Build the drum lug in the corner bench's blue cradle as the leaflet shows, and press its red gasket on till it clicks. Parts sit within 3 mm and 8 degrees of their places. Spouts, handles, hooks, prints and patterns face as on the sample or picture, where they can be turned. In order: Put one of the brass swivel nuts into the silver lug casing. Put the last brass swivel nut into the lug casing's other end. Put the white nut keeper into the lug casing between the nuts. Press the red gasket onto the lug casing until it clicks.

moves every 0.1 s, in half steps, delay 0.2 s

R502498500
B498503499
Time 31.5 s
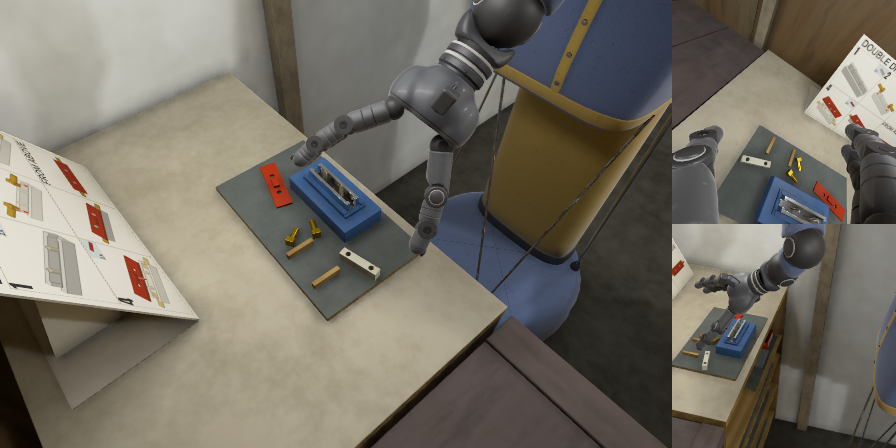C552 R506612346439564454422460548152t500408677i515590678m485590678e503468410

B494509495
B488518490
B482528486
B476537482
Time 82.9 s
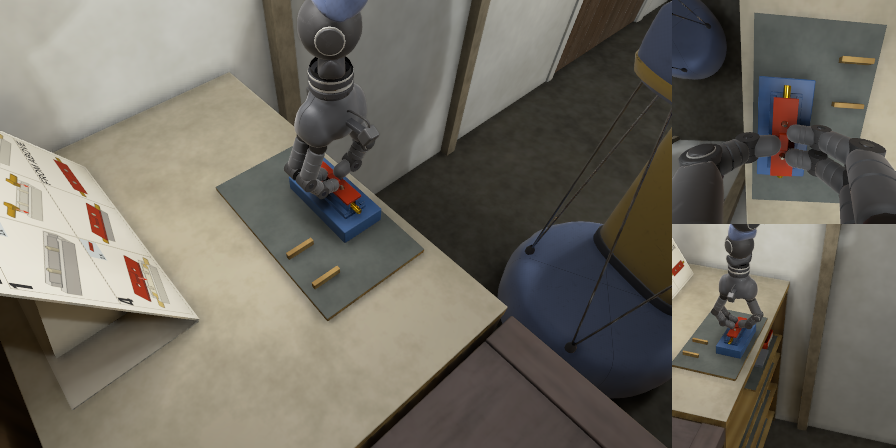C552 R496640378499600500423499437005t500485659i515513660m485513660e519521480

R502528500t500504499
R502530500m500497499
R504530499
Rt500505500i500495500
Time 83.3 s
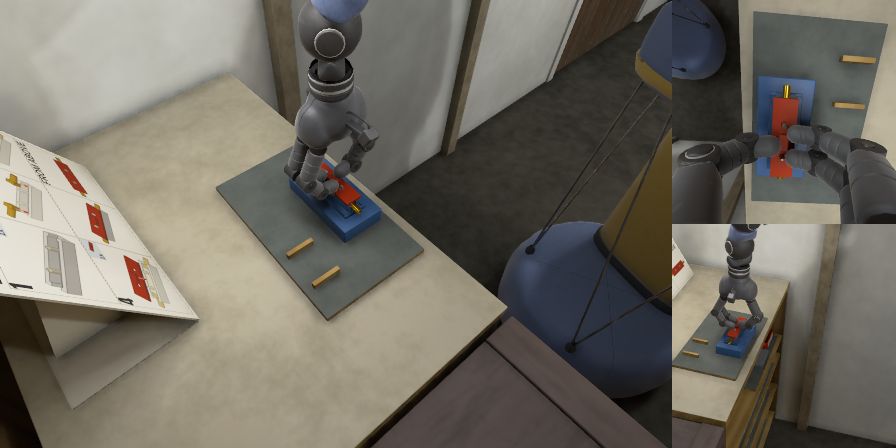C552 R496640378499600499423499437005t500485657i515513659m485513659e519522480

hold
R504528499t500506500m500496500
R504518499
R504506499
R504500499e500498500
R504494499e502492498
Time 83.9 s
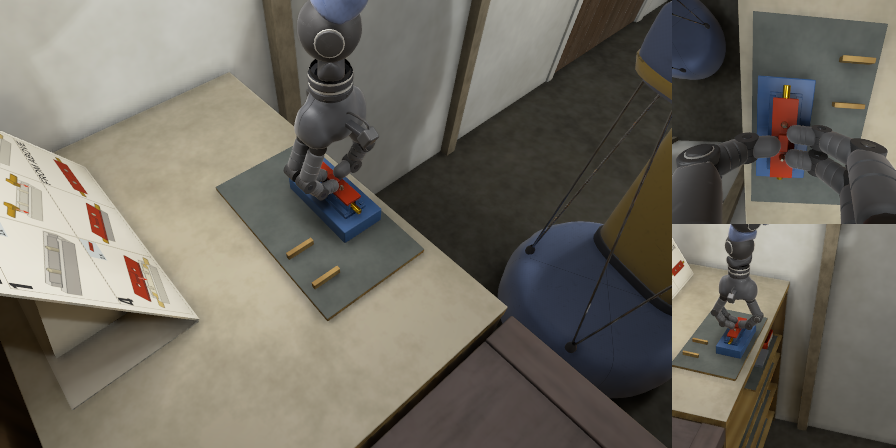C552 R496641378499600499423499437005t500484657i515513658m485512658e518522480

R504490499
R504490499t500506497i500494497m500496498
Rm500495498
Rm500495497
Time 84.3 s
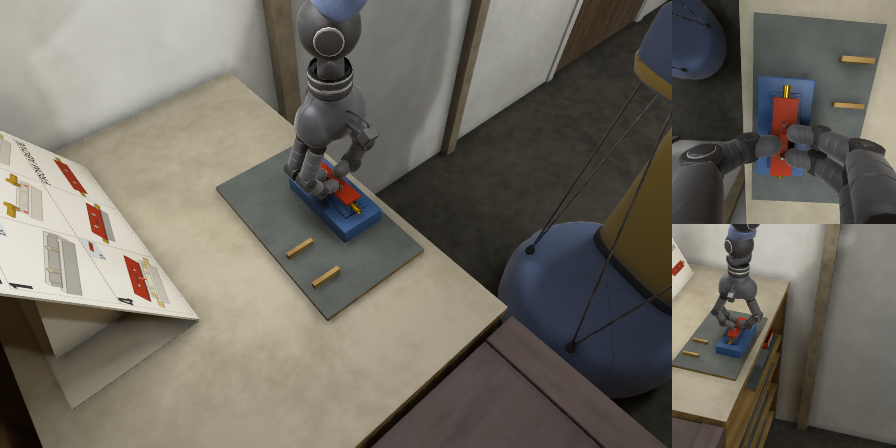C552 R496640378499600500423499437005t500485659i515513661m485513660e519521480

hold
hold
Rt500511493i500489494m500491495
R502498500t500509495i500492495m500493496
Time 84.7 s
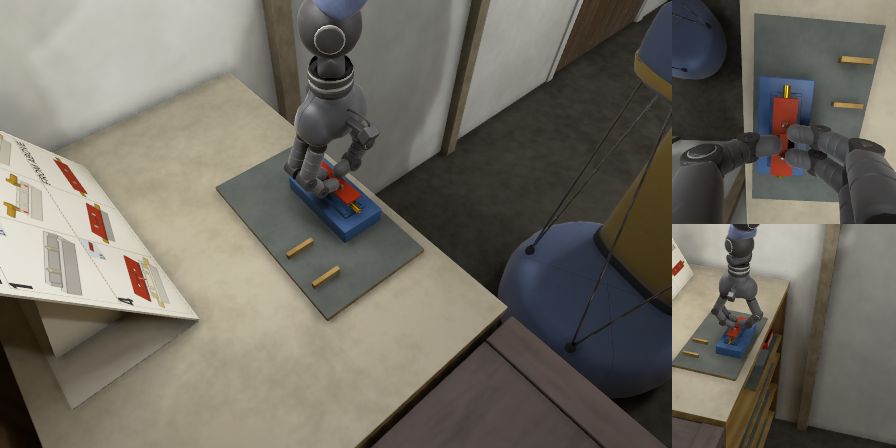C552 R496639378499600500423499437004t500485659i515512661m485512660e519520480

Rt500503499i500497499m500498499
Rt500499500i500501500m500501500
Rt500497500i500502500m500502500
R504496497t500496500i500504500m500504500
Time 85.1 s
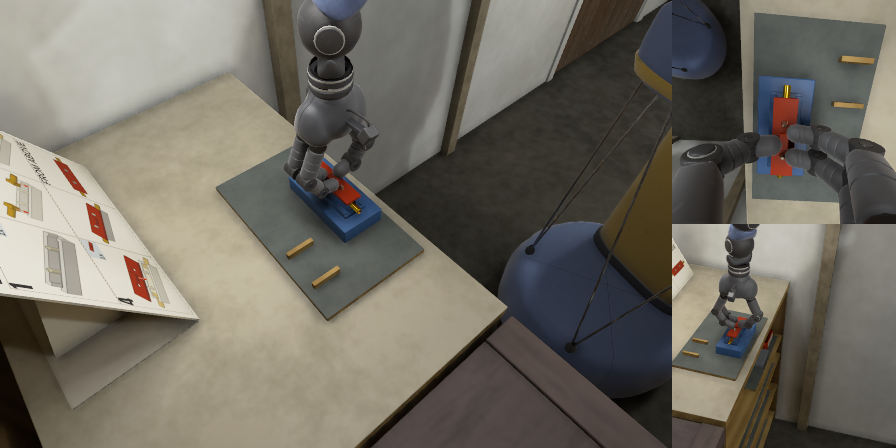C552 R496639378499600500423499437004t500485659i515512661m485513660e519520480

Rt500495500i500505500m500505500
Rt500495500i500506500m500506500
hold
Ri500503499
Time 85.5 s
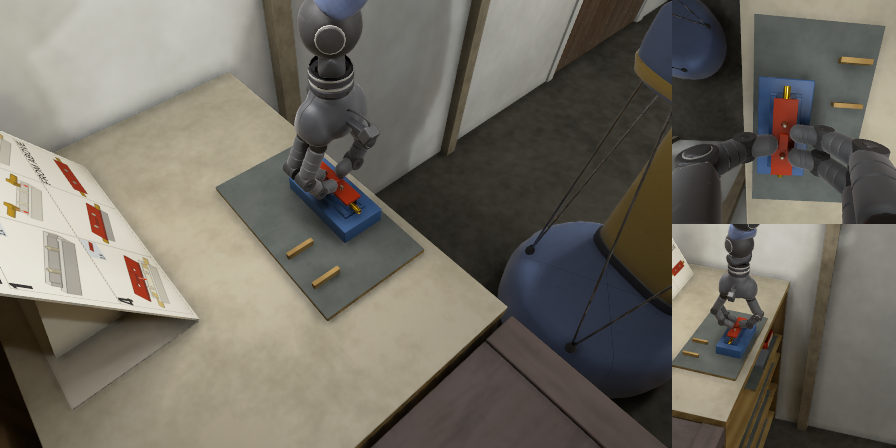C552 R496639378499600500423499437012t500481659i515516661m485516660e519520480

hold
R502496500t500497500i500503500m500503500
R502488500t500495500i500505500m500505500
R504476499t500497500i500503500m500503500
R506456499498500502500t500490501i500510500m500510500
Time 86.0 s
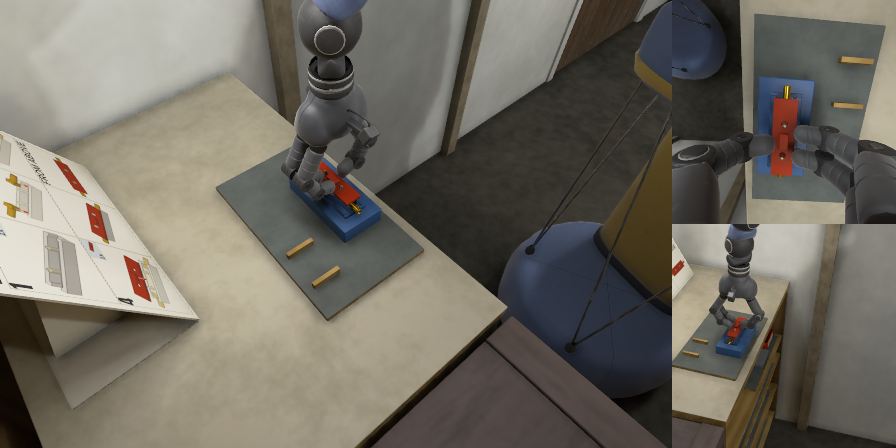C552 R496639378499600500423499437021t500477659i515521660m485521660e519520480

R512440500497500507500t500487505i500517509m500517509
R526436499489500518500t500482514i500519516m500519516
R538442497483500529500t500474516i500524515m500525515e517472560
R544450498480500536500t500478511i500517507m500517507e517476564
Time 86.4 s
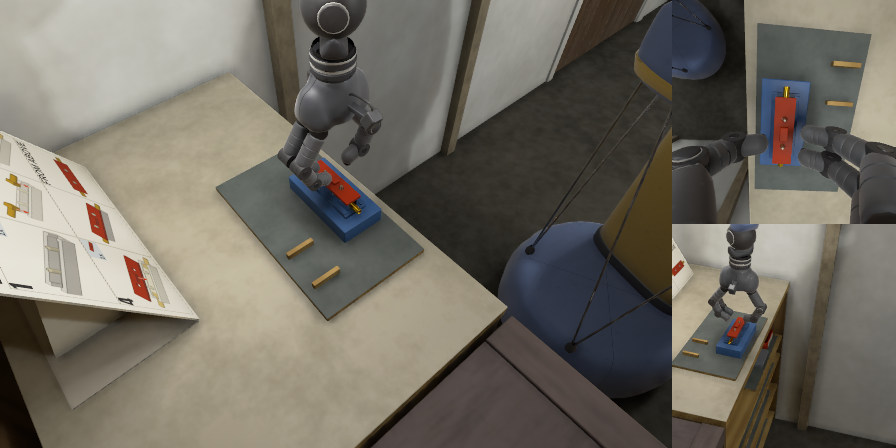C552 R496631378497600499423497437042t500467661i515532663m485531663e520517482

R548456496480500536500i500514503m500514503e516482554
R548460496478500536500e514488546
R546460496480500536500
R540464499481500532500t500499499
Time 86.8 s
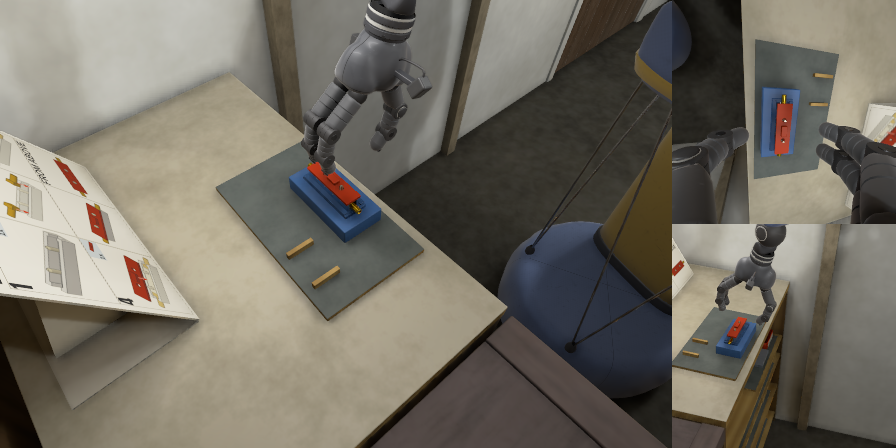C552 R503622378476596487426473439090t500442676i515554677m485555677e524511494

R534472498484500525500
R524480498489500516500t500499500
R516486497493500509500
R508492499499500504500
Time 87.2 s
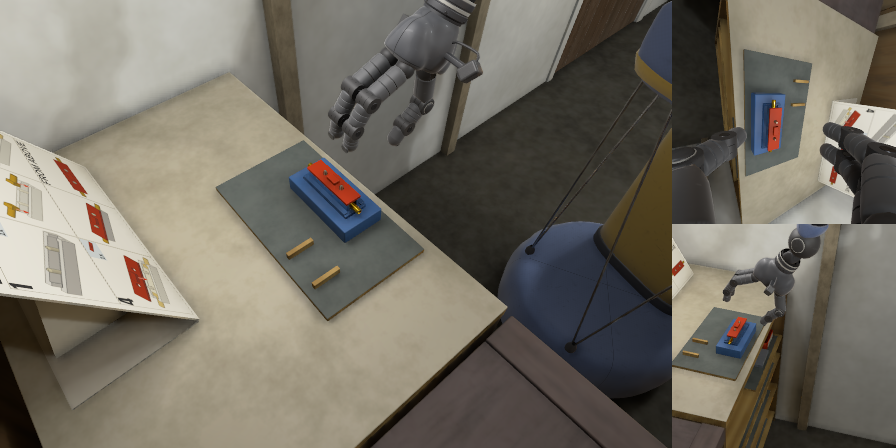C552 R511614377454585473435448444098t500439676i515560678m485560678e526508499

R504496499500500502500
hold
hold
hold
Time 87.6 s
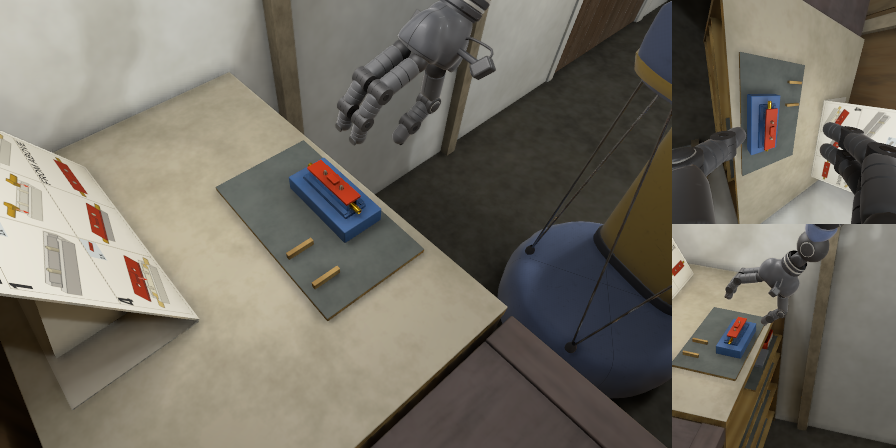C552 R513612377449580470439441447099t500438676i515560678m485560678e526507499

hold
hold
hold
hold
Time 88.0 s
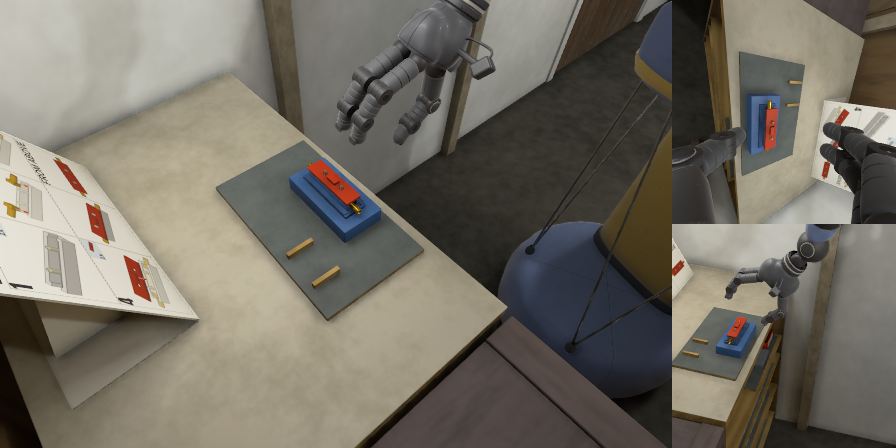C552 R513612377449580470439441447099t500438676i515560678m485560678e526507499

hold
hold
hold
hold
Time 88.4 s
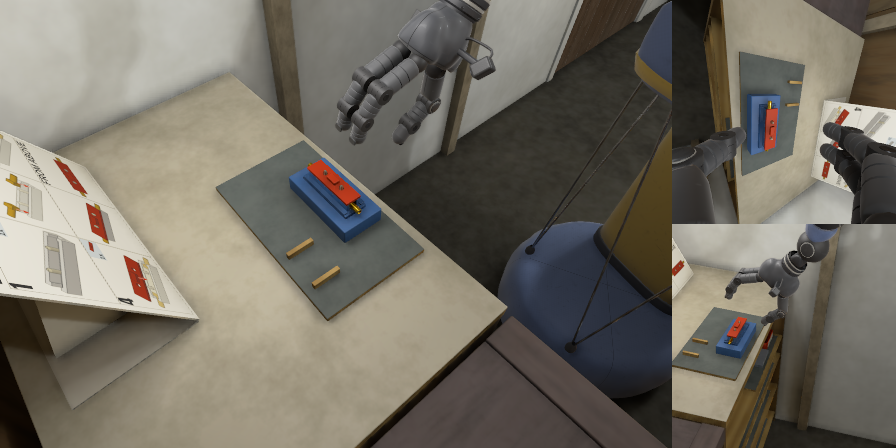C552 R513612377449580470439441447099t500438676i515560678m485560678e526507499

done
